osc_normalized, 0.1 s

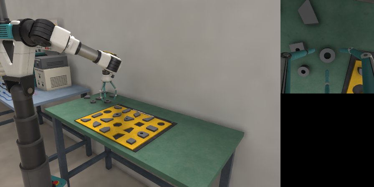R 582 -213 36, 0 0 -100, -67 -75 0, 94, tips 0 -54 199, 47 27 200, -46 27 199. Base. Camera -748 -984 572, 89 33 -31, 34 -94 0

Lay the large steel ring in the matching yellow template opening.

[0.004, -0.001, -0.058, 0.000, 0.000, 0.000, -0.04, 0.000, 0.015, -0.001, -0.011, -0.006, 0.000, 0.014, -0.007, 0.004, 0.000, 0.000, 0.000]
